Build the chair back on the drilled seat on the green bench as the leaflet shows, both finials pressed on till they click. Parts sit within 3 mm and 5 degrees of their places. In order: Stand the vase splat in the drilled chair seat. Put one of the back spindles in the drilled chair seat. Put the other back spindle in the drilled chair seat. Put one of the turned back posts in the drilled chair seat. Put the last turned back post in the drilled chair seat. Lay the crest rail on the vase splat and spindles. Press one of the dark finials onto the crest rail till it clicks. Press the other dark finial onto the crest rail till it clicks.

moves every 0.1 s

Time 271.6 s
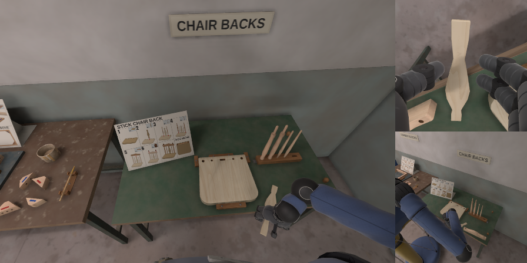C549 R584730312508598516411500546046t500465677i515533678m485533678e673629248

R499499499
R499501499t500501500i500499500m500499500
R500507500
R501515500500499500500
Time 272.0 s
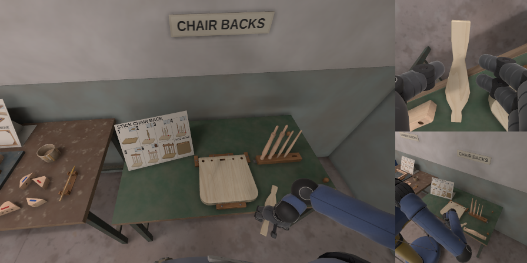C549 R584732312508598515411500546045t500466677i515533678m485533678e673630247

R502521500501499499500
R502522500t500501500
R501519500t500504499i500497499m500497499
R501514501t500501500i500499500m500499500
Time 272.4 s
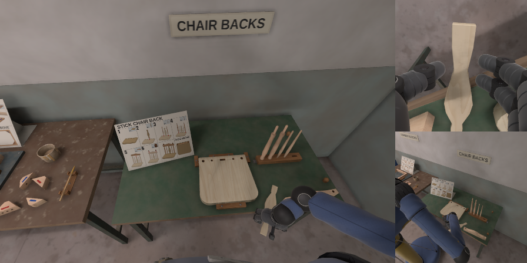C549 R585741313509598516411501546043t500467677i515532678m485532678e672631243

R501512502t500505499i500496499m500496499
R500510501t500504500i500496500m500496500
R499506500
Rt500504501i500497501m500496501
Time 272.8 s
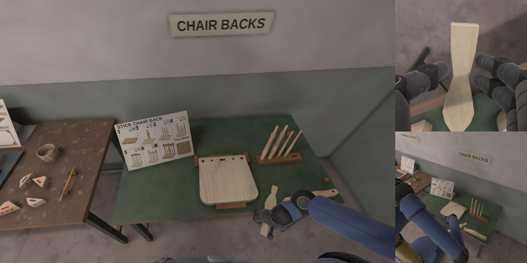C549 R586746314509598516411501546034t500472676i515528677m485528678e672632242

Rt500504501i500497501m500496501
Rt500504500i500496500m500496500
Rt500505500i500495500m500494500
Rt500506500i500495500m500494500
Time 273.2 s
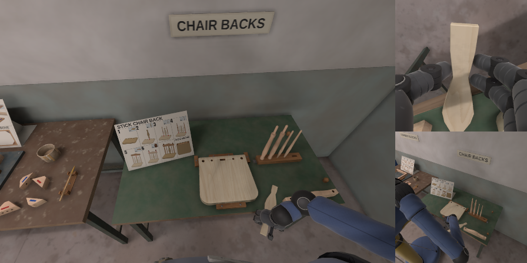C549 R586746314509598516411500546025t500476677i515524678m485524678e672632242

Ri500495500m500495500
Rt500500499i500495500m500500499
Rt500504498i500497499m500496498
Rt500509496i500495497m500493497
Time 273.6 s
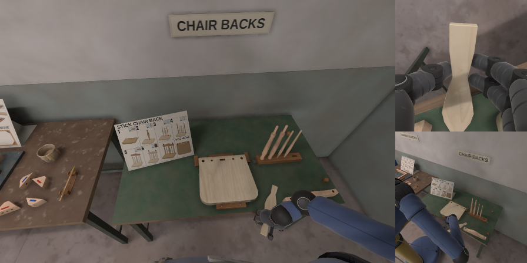C549 R586746314509598516411500546022t500477677i515521679m485522678e672632242

R500499499t500514495i500493497m500490497
Ri500492497
Rt500512496
R499499499
hold
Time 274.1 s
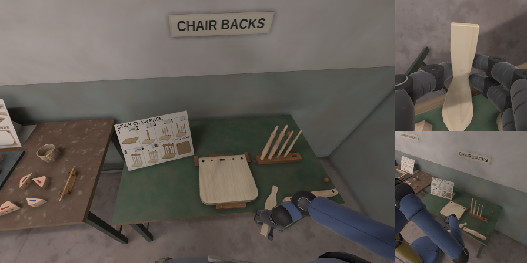C549 R586746314509598516411500546020t500479676i515521678m485521678e672632241

hold
R499495499
R499491500
R499487500
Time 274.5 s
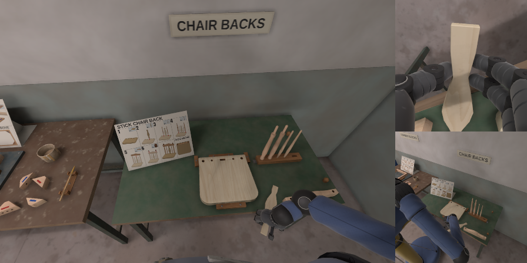C549 R586744314508598516411500546020t500479676i515521678m485521678e672632242

R500485500
R500480499
R499474499
R499475500
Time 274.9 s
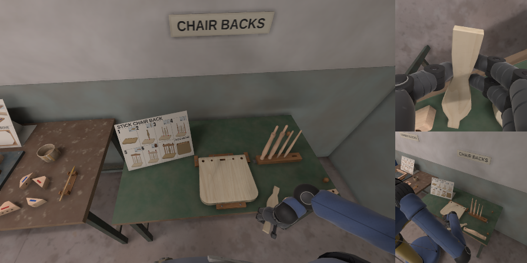C549 R586735313508598517411500545018t500480676i515520677m485522678e674629244

R499479500
R499486500m500489497
hold
hold
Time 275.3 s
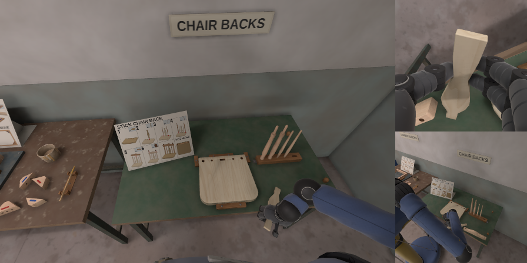C549 R586731314508598517411500545016t500481676i515518677m485521678e674628247

R499502499501499498500
R498505499502498497500
R498508499503498496500
R498508499504498495500
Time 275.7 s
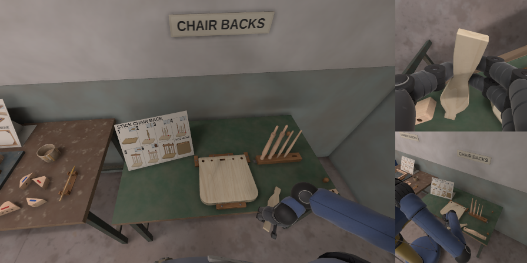C549 R586734314512597520410503543016t500481676i515518677m485521678e673630246

R498508499504497495500
R498508499504497495500
R498508499504497496500
R498507499504497496500
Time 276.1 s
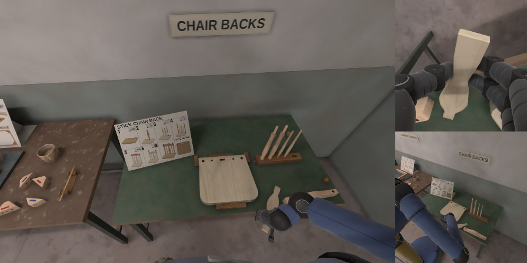C549 R586738314518595526408507540016t500481676i515518677m485521678e672632242

R498507499504497496500
R498507499504497496500
R497507500504497496500
R498506500504497496500
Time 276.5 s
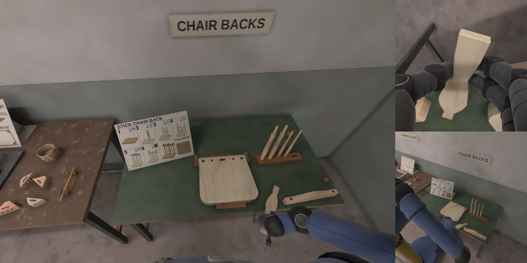C549 R585743314523592531408511537016t500481676i515518677m485521678e674629243

R497506501504497496500
R500505500503497496500e508481535
R500505500503498497500e504486533
R500505499503498498500e501488534
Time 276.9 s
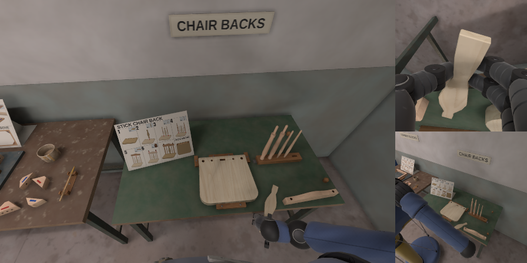C549 R585746314527590535407515534016t500481676i515518677m485521678e676624256

R501504499503498498500t500509497i500496499m500489496e499491533
R502502499502499498500
R500500498
hold
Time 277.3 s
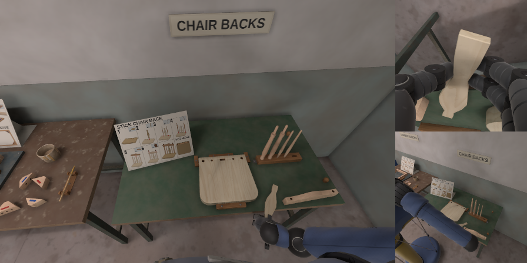C549 R586747314529588537407516533016t500481676i515518677m485521678e675622266

hold
hold
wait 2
R498499498
hold
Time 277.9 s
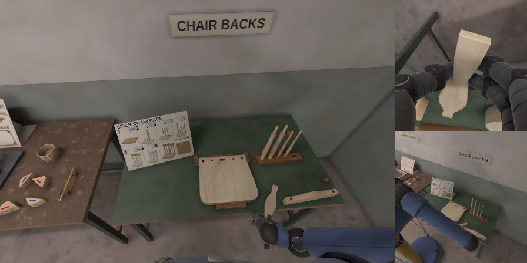C549 R586747314529588537407516534016t500481676i515518677m485520678e675622267

R499499498
hold
R499499498t500507497i500497499m500492497
Rt500502499i500499500m500497499
Rt500499500i500501500m500501500
Rt500498500i500502500m500502500
Rt500497500i500504500m500503500
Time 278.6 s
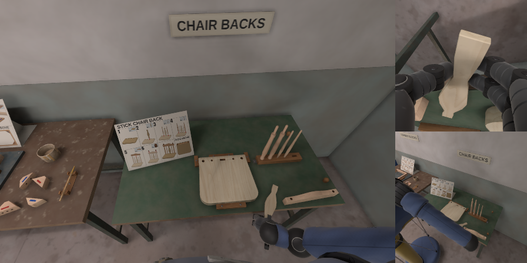C549 R586747314529588537407516534019t500479676i515520677m485522678e675622267

Rt500496500i500504500m500504500
Rt500490500i500511500m500508500
Ri500509500
hold
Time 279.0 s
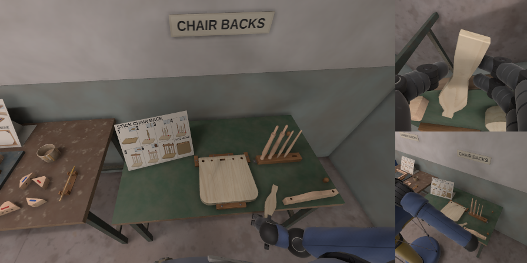C549 R586747314529588537407516534037t500470676i515529677m485530678e675622267

Ri500502501
Rt500499501
R497499499499500501500
R498499499498501502500e504504468
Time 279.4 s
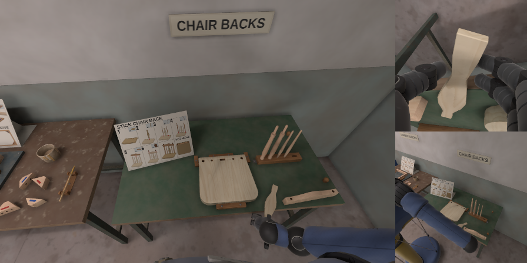C549 R585747314528589536407516534039t500468677i515530678m485531678e675623264

R499498498498501503500e503505464
R499498500498501503500
R500499499497501503500e499510463
R500498500497502503500
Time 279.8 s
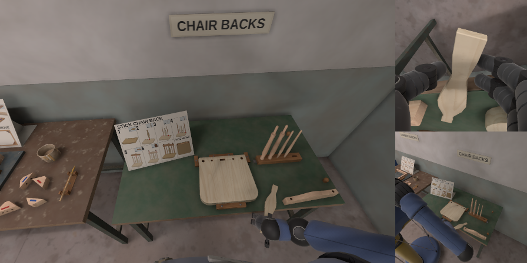C549 R586747314525591532407513535039t500468677i515530678m485531678e675626250

R500498500497502503500
R500499499497502503500
R500498500497502503500e490515473
R499498500497502503500
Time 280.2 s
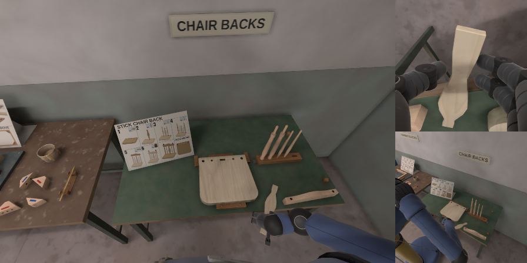C549 R586746314521594528408510537039t500468677i515530678m485531678e672632238

R500499500496502502500
R499499501496502502500
R500499500497502502500
R500499500497502502500
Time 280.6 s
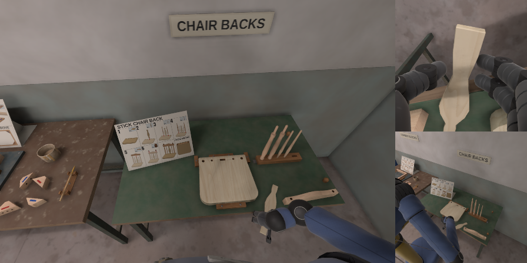C549 R586746314518596523408508539039t500468677i515530678m485531678e667639233

R499499500496502503500e492510495
R499498500496502503500
R500498500497502503500
R499499500497502502500
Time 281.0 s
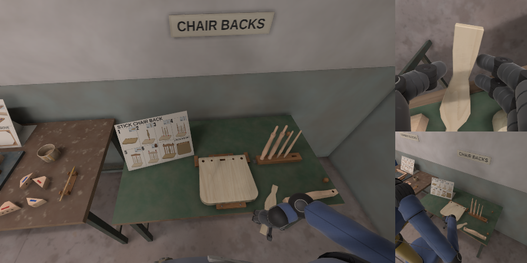C549 R586746315514597518409505541039t500468677i515530678m485531678e664642231

R499499500496502502500
R499498501496502503500
R500498501497501503500
R500498500497501503500
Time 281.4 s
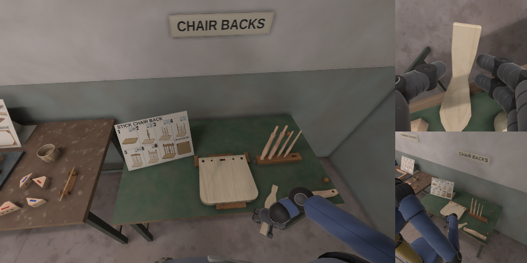C549 R586746315510599513409503542039t500468677i515530678m485531678e663644233

R500498500497502503500
R500498500496502503500e503497510
R499498500496502503500e506494513
R499498501497502503500e508490514
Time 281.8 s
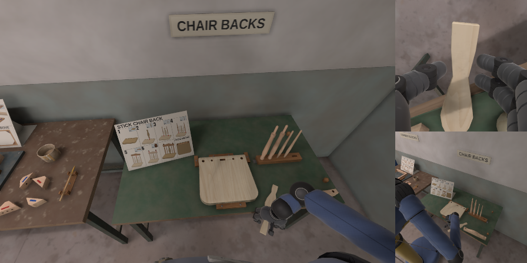C549 R586746315506599508411501545039t500468677i515530678m485531678e664642237

R499498500497502503500e508489512
R500498500497501503500e508489511
R500498500497501502500
hold
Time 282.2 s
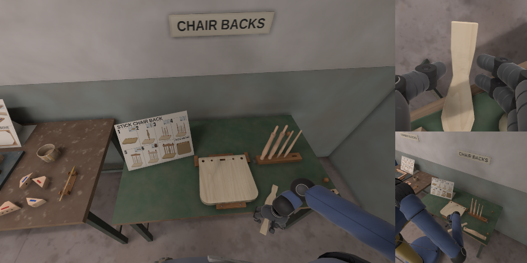C549 R586746315503600504412500547039t500468677i515530678m485531678e667639242

Re503496501
hold
hold
Rt500502500i500498500m500499500
R500498500t500507498i500495499m500495499
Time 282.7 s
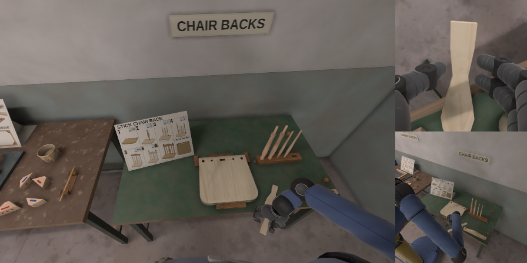C549 R586746315502600504412500547039t500469677i515530678m485531678e667639243

Rt500506500i500494500m500495500
Rt500505500i500495500m500495500
Rt500504500i500495500m500496500
Rt500505500i500495500m500495500
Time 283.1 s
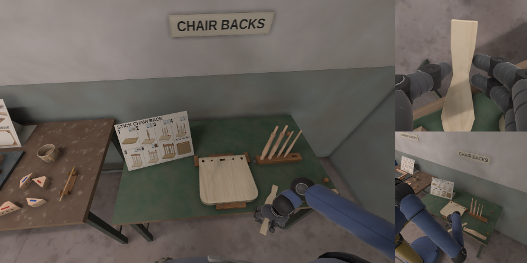C549 R586746315503600504412500547027t500475677i515524678m485525678e667639243

Rt500505500i500495500m500495500
Rt500501500i500495500m500496500
Rt500504499i500496499m500497499
Rt500513495i500490496m500491497
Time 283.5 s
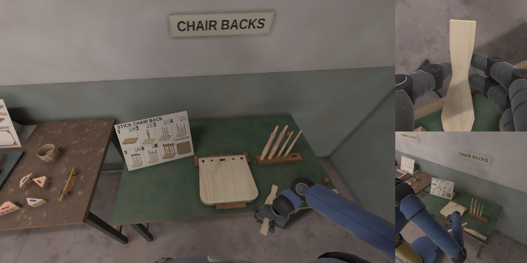C549 R586746315503600504412500547022t500477677i515521679m485522678e667639243

Rt500522491i500485494m500485495
Rt500523490i500483493m500484494
Rt500523490i500482493m500483494
hold
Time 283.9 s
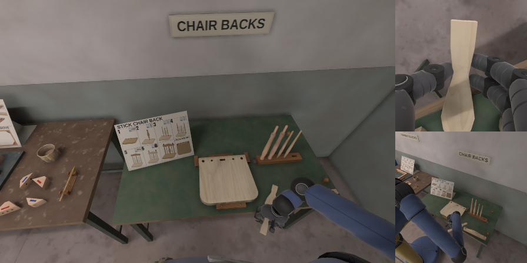C549 R586746315502600504412500547019t500480676i515520678m485521678e667639243

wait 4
R500498500
hold
hold
hold
R499495499e506493503
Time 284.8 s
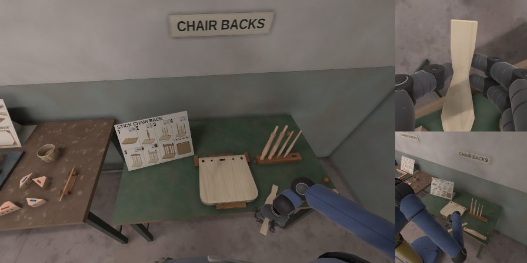C549 R587746316502600504412500547019t500480676i515520678m485521678e667639243

R499491499e509489507
R499488500e511486510
R499488500e510486510
R499488499e509486509
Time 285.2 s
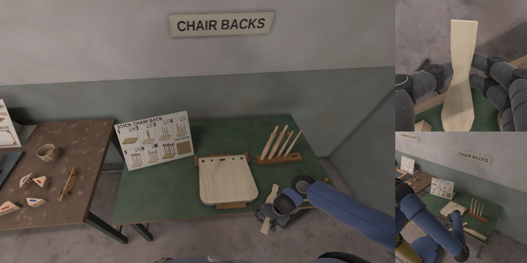C549 R586742315502600504412500547019t500480676i515520678m485521678e670634247

R499489500e508488509
R499493499
hold
hold
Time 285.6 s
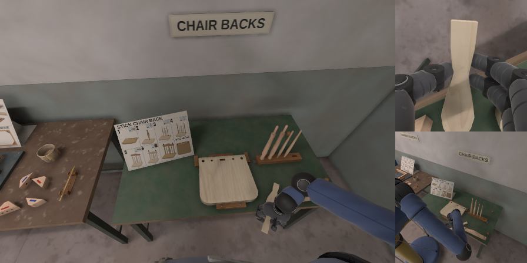C549 R587739315503600504412500547019t500480676i515520678m485521678e671632250

hold
R497493507503500500500
R494487515505501501500
R490482524507503501500
R488478530510505501500
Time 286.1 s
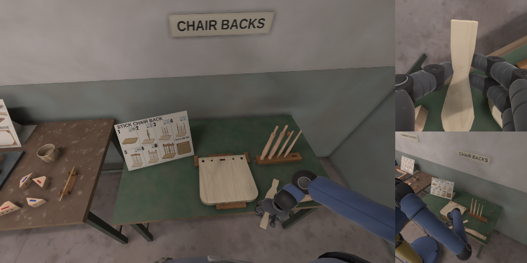C549 R584735321501600510413497548019t500480676i515520678m485521678e671632251

R486474536512506501500
R484471538513508502500
R483471539514510503500
R483471538515511504500
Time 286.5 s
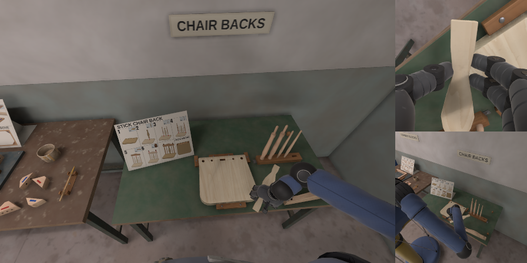C549 R578724338501596527419485557019t500480676i515520678m485521678e670633253

R484472535515511505500
R484474532514512506500
R484476530514512507500
R484477528513512507500
